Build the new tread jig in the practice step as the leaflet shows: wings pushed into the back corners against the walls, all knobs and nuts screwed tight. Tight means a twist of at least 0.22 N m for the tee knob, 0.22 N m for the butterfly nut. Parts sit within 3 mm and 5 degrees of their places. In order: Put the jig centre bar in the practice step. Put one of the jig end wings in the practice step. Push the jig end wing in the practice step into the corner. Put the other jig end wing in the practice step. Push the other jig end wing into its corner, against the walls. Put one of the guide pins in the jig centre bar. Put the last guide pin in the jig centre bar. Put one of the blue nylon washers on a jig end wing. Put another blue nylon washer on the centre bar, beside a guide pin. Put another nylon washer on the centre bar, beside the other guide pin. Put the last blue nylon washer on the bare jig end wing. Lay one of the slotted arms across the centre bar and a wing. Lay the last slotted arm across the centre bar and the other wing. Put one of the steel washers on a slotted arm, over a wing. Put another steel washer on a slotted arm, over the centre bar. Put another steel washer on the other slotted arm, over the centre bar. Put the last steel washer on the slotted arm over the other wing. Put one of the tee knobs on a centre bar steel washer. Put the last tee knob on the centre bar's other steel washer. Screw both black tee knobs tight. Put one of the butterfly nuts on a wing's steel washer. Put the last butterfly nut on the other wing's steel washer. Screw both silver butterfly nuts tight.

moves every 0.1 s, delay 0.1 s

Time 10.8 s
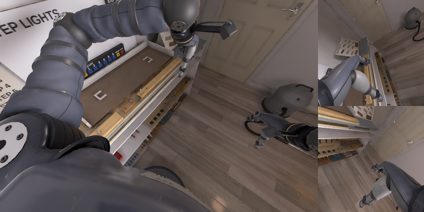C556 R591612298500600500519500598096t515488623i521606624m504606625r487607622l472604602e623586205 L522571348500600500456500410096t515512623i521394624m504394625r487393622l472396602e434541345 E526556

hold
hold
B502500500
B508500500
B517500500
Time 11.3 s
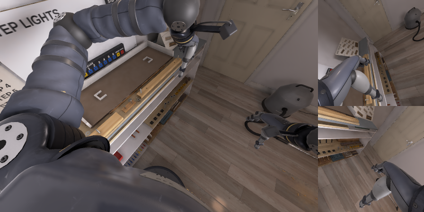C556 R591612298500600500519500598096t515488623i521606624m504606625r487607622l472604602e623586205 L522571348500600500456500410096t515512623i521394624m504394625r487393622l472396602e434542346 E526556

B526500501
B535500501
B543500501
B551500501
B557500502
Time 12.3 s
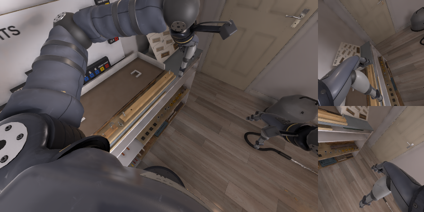C556 R591612298500600500519500598096t515488623i521606624m504606625r487607622l472604602e623586205 L522571348500600500456500410096t515512623i521394624m504394625r487393622l472396602e434541345 E526556

B568500502
B565500502
B561500501
B556500501
B550500501
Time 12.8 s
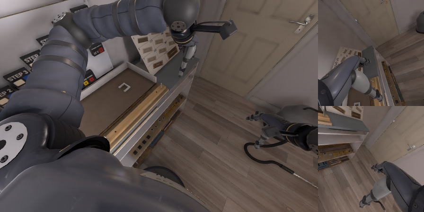C556 R591612298500600500519500598096t515488623i521606624m504606625r487607622l472604602e622586205 L522571348500600500456500410096t515512623i521394624m504394625r487393622l472396602e434541345 E526556

B542500501
B534500501
B525500501
B516500500
B506500500
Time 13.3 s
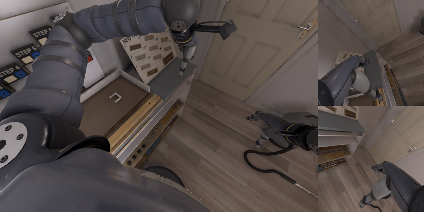C556 R590612297500600500519500598096t515488623i521606624m504606625r487607622l472604602e622586204 L522571348500600500456500410096t515512623i521394624m504394625r487393622l472396602e434541345 E526556

B501500504
B499500513
B500500523
R499500502 B500500532
L499501503 B500500541
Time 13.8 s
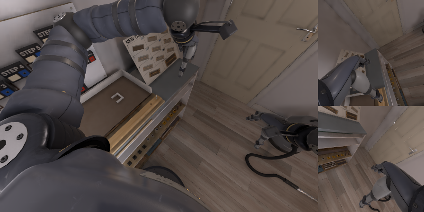C556 R591612298500600500519500598096t515488623i521606624m504606625r487607622l472604602e623586206 L522570348500600500456500410096t515512623i521394624m504394625r487393622l472396602e434542346 E526556

L498500501 B500500550
B500500557
B500500563
R499500501 L499500500 B500500569
B500500574
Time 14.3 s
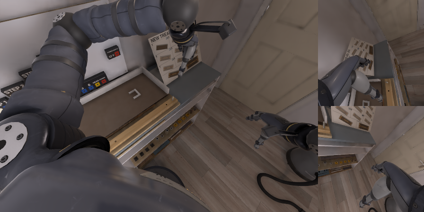C556 R590612298500600500519500598096t515488623i521606624m504606625r487607622l472604602e623586206 L521571348500600500456500410096t515512623i521394624m504394625r487393622l472396602e434542345 E526556

B500500577
B500500580
B500500582
B500500582
B500500581
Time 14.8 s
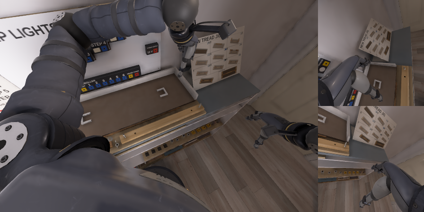C556 R590612298500600500519500598096t515488623i521606624m504606625r487607622l472604602e623586206 L521571348500600500456500410096t515512623i521394624m504394625r487393622l472396602e434542345 E526556

B500500580
B500500577
B500500572
B500500567
B500500562
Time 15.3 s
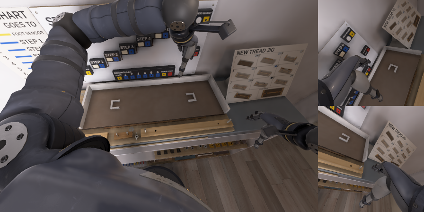C556 R590612298500600500519500598096t515488623i521606624m504606625r487607622l472604602e623586206 L521571348500600500456500410096t515512623i521394624m504394625r487393622l472396602e434542345 E526556

B500500555
B500500546
R501500499 B500500538
L501500499 B500500530
B500500521
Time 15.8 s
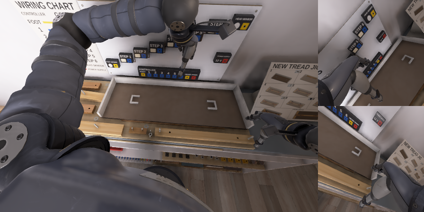C556 R590612298500600500519500598096t515488623i521606624m504606625r487607622l472604602e623586205 L521571348500600500456500410096t515512623i521394624m504394625r487393622l472396602e434542345 E526556

R500500499 B500500510
R501500499 L502500500
hold
hold
hold
